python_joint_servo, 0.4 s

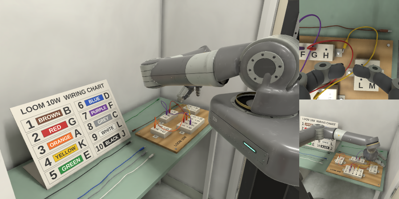R joints 58 105 -91 94 -16 -116 -146, -42 -639 100, 20 -28 -94, -82 -58 0, 12, tips 0 -19 158, 30 125 156, 0 17 160, -30 125 157. Torso joints 849. Base. Camera 464 377 562, -27 -88 -38, -96 29 1
arm.servo_j([1.004, 1.834, -1.594, 1.635, -0.288, -2.020, -2.553])
arm.gripper.move(0.012)
arm.move_thumb(0.000, -0.019, 0.158)
arm.move_index(0.030, 0.125, 0.156)
arm.move_middle(0.000, 0.017, 0.160)
arm.move_ring(-0.030, 0.125, 0.157)
torso.move(0.849)
base.move(0.000, 0.000, 0.000)

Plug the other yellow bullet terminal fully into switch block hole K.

arm.servo_j([0.987, 1.851, -1.659, 1.541, -0.412, -1.966, -2.399])
arm.gripper.move(0.013)
arm.move_index(0.030, 0.125, 0.157)
